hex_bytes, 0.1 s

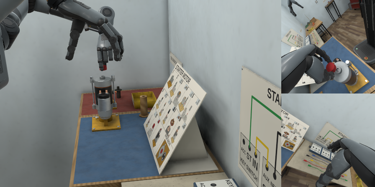R -120 176 871, 0 100 0, 100 0 -6, 96, tips 17 -13 122, 29 106 123, 6 107 125, -18 107 121. L -170 358 1518, 1 100 0, -3 0 100, 14, tips 17 -26 123, 25 -68 125, 6 -45 63, -14 -43 56. Base. Camera 1461, -1 31 95, 100 5 0

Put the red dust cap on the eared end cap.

800800800800800800000800800800800800800800800800800800800815801833800800800FF5800800800800800800800800800800800800800800800
